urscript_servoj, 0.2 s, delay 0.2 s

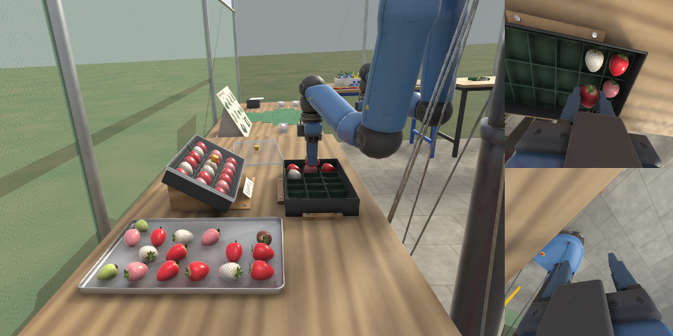R joints 36 -9 123 0 -114 -37, 308 -383 90, 0 0 -100, 1 -100 0, 71. L joints -38 4 108 0 -111 68, 372 -10 77, 0 0 -100, 50 -87 0, 32. Torso joints 767. Base. Camera -52 935 421, 54 -77 -34, -83 -55 -5
servoj([0.6304, -0.1600, 2.1549, -0.0045, -1.9978, -0.6375]) # right
rq_move(64) # right
servoj([-0.6606, 0.0621, 1.8765, -0.0030, -1.9379, 1.1813]) # left
rq_move(167) # left
set_torso([0.767])
set_base([0.000, 0.000, 0.0000])

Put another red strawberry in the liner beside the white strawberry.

servoj([-0.6589, 0.0543, 1.8457, -0.0008, -1.8989, 1.1806]) # left
rq_move(171) # left
set_base([0.000, 0.000, 0.0001])
